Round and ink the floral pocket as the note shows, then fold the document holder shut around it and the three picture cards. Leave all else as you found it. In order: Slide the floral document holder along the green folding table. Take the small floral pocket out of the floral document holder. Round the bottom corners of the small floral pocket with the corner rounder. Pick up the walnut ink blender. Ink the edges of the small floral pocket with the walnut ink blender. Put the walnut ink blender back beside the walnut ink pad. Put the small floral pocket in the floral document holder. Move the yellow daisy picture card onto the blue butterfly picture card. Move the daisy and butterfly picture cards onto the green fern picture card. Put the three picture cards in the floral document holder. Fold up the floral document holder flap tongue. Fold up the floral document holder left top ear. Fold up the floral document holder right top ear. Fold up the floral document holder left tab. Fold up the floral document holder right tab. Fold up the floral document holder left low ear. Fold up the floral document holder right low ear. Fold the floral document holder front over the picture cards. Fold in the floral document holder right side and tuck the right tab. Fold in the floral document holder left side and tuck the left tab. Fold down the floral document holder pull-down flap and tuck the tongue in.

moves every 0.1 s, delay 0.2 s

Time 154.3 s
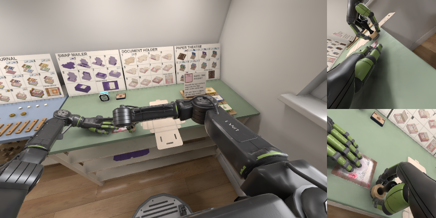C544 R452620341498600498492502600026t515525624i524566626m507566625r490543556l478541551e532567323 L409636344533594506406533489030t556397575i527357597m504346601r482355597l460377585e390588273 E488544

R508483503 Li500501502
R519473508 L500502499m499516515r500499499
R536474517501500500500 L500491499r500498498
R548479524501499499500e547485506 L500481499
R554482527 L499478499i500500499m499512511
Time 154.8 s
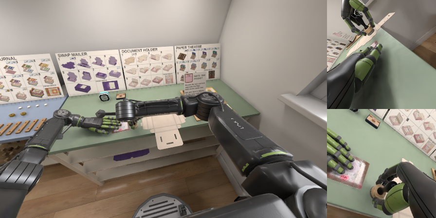C544 R461611345498600499492501600026t515525624i524566626m507566625r490543556l478541551e541563325 L409634344532595505406532489028t556397575i527358599m504350605r482354597l460377585e389587272 E488544

R553484527500499500500 L503482497499495502500i500499498m499505504
R547488523500498500500 L510489493500486501500m500495496
R542490519 L515496488500478501500m501490491
R541490519501499499500e536492492 L518498485500472500500m501490491
R547491523e539491489 L522498483501467500500m501491491
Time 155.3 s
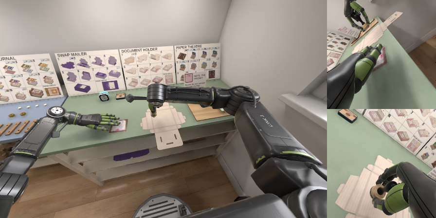C544 R486604358499600499489501599026t515525624i524566626m507566625r490543556l478541551e566558323 L412628341527596509408528471025t556397575i527357597m503356611r483354597l460377585e381590259 E488544

R550493524 L524498484501467500500
R546496521 L523498485501470499500
R541498518 L520498487501474499500
R538499516501499500500 L519498487501475499500
R537500516 L520499487500476499500
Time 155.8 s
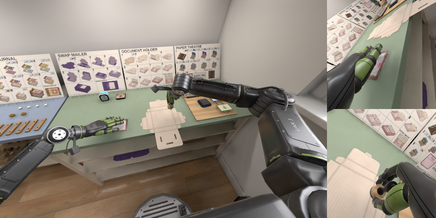C544 R510602370500600499489501599026t515525624i524566626m507566625r490543556l478541551e585556317 L422628334517596522438528427030t556397575i527357597m504347603r483354597l460377585e372590237 E488544

R537501515e521497487 L520499488500476499500e514525488
R540502516 L520499489500474500500e533548488
R546503519 L521499487500468501500e553563489
R551504521 L521500485500465501500e562560493
R554504522 L520503487500468501500
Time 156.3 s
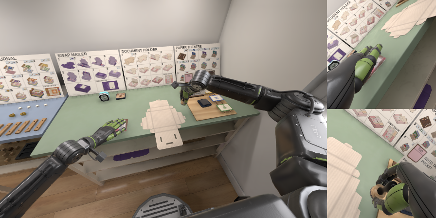C544 R531603379500600500488500599026t515525624i524566626m507566625r490543556l478541551e597555309 L433628328506596528479529406030t556397575i527357597m504347602r483354597l460377585e385607229 E488544

R555504522 L516508490500475501500
R555505522 L509513494499486501500
R550506520 L502517497
R539511516 L499518499
R526517511 L499516499500500500500
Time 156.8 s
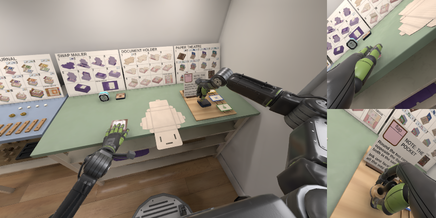C544 R559606391500600500487500599026t515525624i524566626m507566625r490543556l478541551e604556302 L439633324495596529514529405030t556397575i527357597m504347602r483354597l460377585e405622227 E488544

R512519505 L499509499
R503516501 L498505498499502500500
R500508499t501520495m500492498 L492503497499508500500
L486503496498514500500m500503504
L482503496498518500500i501502503m500504504
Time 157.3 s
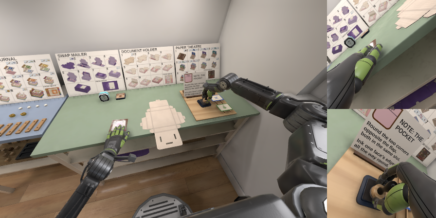C544 R567614394500600500487500599026t515525624i524566626m507566625r490543556l478541551e604559302 L438636324495595531510531405032t556397575i526355595m504344599r482354596l460377585e402620224 E488544

L481503497498520499500m500504505r499500499
L479503499498522499500m500505505r499500498
R498497499 L478503501497523499500i500503504m500505506r499500498
R496483497e501490501 L478504502497524500500m500505506r499500497
R489471495 L478504503497523500500i500503504m500506507r499499496
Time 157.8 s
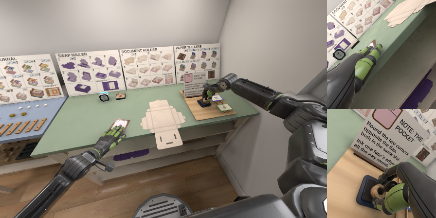C544 R567614394500600500488500599026t515525624i524566626m507566625r490543556l478541551e604559302 L429636324507595530474531409032t556397575i527355596m504345600r482354597l460377585e379601222 E488544

R476474490 L478504504497520500500i500504504r499499496
R464487485 L479504506497518500500m501507508r500501501
R456492482 L480504507497517501500i500505504r501502503e495488516
R449493479 L480505509497519501500i499505505m499508509r501504506e504505516
R443494476 L481505511497523501500r501502504e509514522
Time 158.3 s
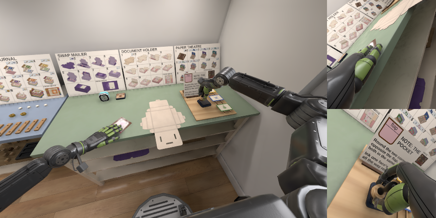C544 R553604388500600500488500599026t515525624i524566626m507566625r490543556l478541551e603555303 L419636327517595526442531424032t556397575i528355595m506344599r482355595l460377585e368583230 E488544

R439494474t503520494m499491496 L481505513497525501500m498509510r500501503
R436494473 L483505515497525501500i498505506m498509510r500501502
R435494473e468498523 L485505516497524502500m498510510
R435497473e463496524 L487505517497524502500m497510511
R436499473 L489505517497522503500i498505506r501501501
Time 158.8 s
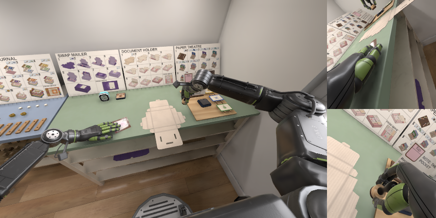C544 R521602375500600500488500599026t515525624i524566626m506566625r490543556l478541551e591555313 L411636335527595517416532456031t556397575i527356596m505345600r482355597l460377585e375590246 E488544

R436502472499500500500 L492506516498521503500m498510511r501501501
R435503473 L494505515498519504500m497511511
R436507473 L496505513497516504500
R436510473e441505512 L498505507497510505500i499506506m498511511
R436512473e439506507 L499505502m498511511r501501501
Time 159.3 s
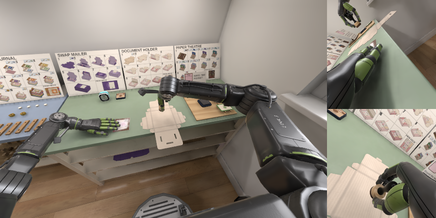C544 R486603360500600500488500599026t515525624i524566626m506566625r490543556l478541551e566557324 L408635343533594506406533489031t556397575i527356596m504346601r482355597l460377585e387586271 E488544

R437513473e438507502
R441513475e440508497
R461508484e461505496 Lm499511511
R486502494 Li500505506m499512511
hold
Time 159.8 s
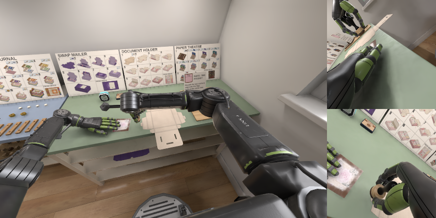C544 R456610348500600500488500599026t515525624i524566626m506566625r490543556l478541551e537560325 L408636344533594504406533492030t556397575i526357597m504346601r483355597l460377585e390585275 E488544

Lm499512512
Lr500501501
L499506499m499512512
R496500504500501499500
R487503514501502498500
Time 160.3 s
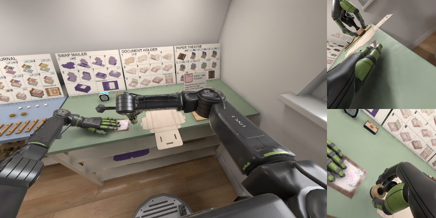C544 R456610348500600500488500599026t515525624i524566626m506566625r490543556l478541551e536560325 L408636344533594504406533492030t556397575i526356597m504346601r483355598l460377585e390585275 E488544

R479505521502503498500 Li500505505r499500501
R476506523502504498500
R476506523502504498500
R476506522502504498500 Lm500513513
R479508517502503498500 Li501505505r500501500
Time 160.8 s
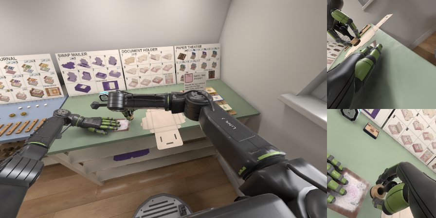C544 R445613358504600502494498600026t515525624i524566626m506566625r490543556l478541551e522561321 L408636344533594504406533493030t556397575i526357597m504346601r482355598l460377585e390585275 E488544

R484511507
R491513500 Lr499501499
R497512498 Lr499501500
R499508499 Lr499501500
Lm499513512r499501499
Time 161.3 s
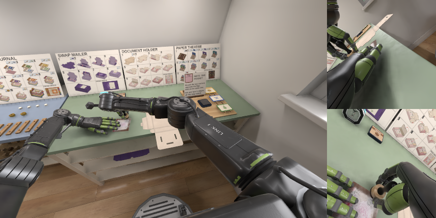C544 R438619362506600503496497600026t515525624i524566626m506566625r490543556l478541551e511564316 L408636344533594504406533492030t556397575i527357597m505347602r483356599l460377585e390585275 E488544

Lr499501498
R501500499 Lr499500497
Li500503504r499498493
R502500499 Lr499498495
R504501499 Lr500500501
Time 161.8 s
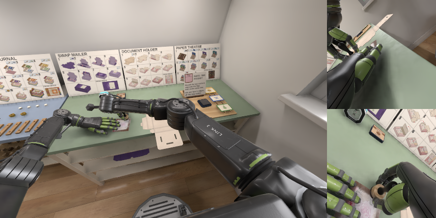C544 R438620362506600504496496600026t515525624i524566626m506566625r490543556l478541551e510564315 L408636344533594504406533492030t556397575i527357597m505346601r482356596l460377585e390585275 E488544

R508501500 Li500504504r501501504
R512501500e511499506
R514501500t502519495i498487496m500491497e513498507 Lm499514513r501502504
R514500500 Lr500500501
R512500500498500500500 Lm499514514
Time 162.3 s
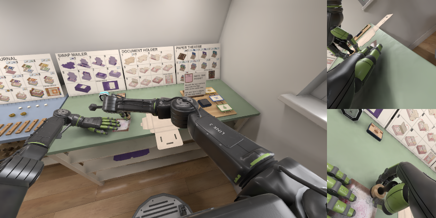C544 R442620363506600504496496600026t515526624i524567626m506567625r490543556l478541551e515564318 L408636344533594504406533492030t556397575i527357597m505346601r482356597l460377585e390585275 E488544

R508500500496500501500
R505500498494500502500
R503500495493500502500
R503500492495500501500
R502500488 Li500503503m498514513
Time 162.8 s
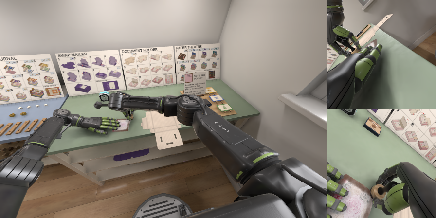C544 R445620362504600496496504600026t515525624i524566625m507566625r490543556l478541551e520564320 L408636344533594504406533492030t556397575i527357597m505346601r482355597l460377585e390585275 E488544

R502501486
R502501485
R503501485
R503501486 Lm499515514
R502501486 Li501502503
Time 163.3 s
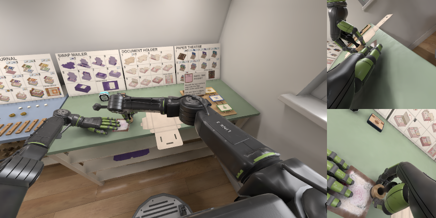C544 R446620355503600495496505600026t515525624i524566625m507566625r490543556l478541551e522565320 L408636344533594504406533492030t556397575i526357597m504346601r482355598l460377585e390585275 E488544

R502501486
R502501486e501498501
R502501486
R502501489
hold
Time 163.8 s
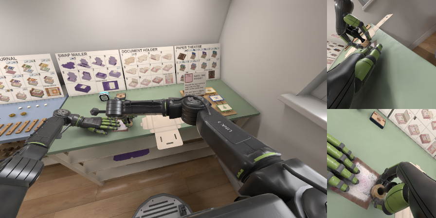C544 R447620348503600495496505600026t515525624i524566625m507566625r490543556l478541551e523565321 L408636344533594504406533492030t556397575i527357597m504346601r482355598l460377585e390585275 E488544

R501501498
hold
Lm499516514
R504494500
R510481501
R524473506 Li500503502m499516515
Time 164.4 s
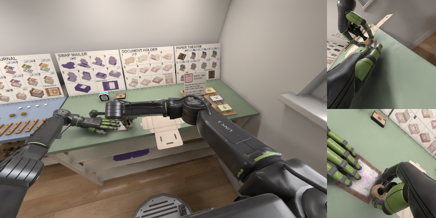C544 R447619346504600494496506600026t515525624i524566625m507566625r490543556l478541551e524565321 L408636344533594504406533492030t556397575i527357597m504346601r482355598l460377585e390585275 E488544

R544475510501498501500
R560481514501498501500e561491511 L500506495499499505500
R565484515501498501500e566490506 L502506488499497504500
R564485514502497501500e566490500 L503506480499495504500
R565486513502497501500 L504506473499495504500i502502503
